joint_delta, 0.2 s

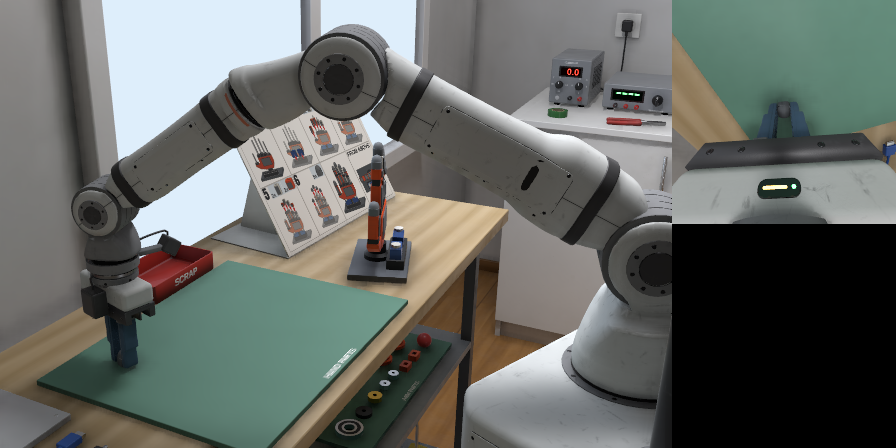R joints -38 57 69 0 54 -59, 590 418 24, -1 0 -100, -99 -12 1, 18. Torso joints 475. Base. Camera -359 812 600, 72 -59 -36, -64 -77 0

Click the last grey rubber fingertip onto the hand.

R501494501500505499482 B500500500
